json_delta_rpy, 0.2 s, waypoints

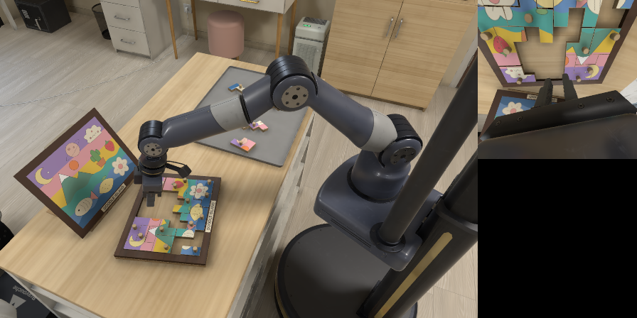R 475 523 889, 12 19 -97, -83 56 0, 23. Base. Camera -101 755 1645, 48 -49 -72, -72 -70 0

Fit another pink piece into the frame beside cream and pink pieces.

{"arm": {"position": {"x": 6.1, "y": -64.3, "z": 0.2}, "rotation": {"roll": -1.4, "pitch": 0.9, "yaw": 11.0}}, "base": {"forward": 0.0, "left": -0.1, "turn_left": 0.0}}
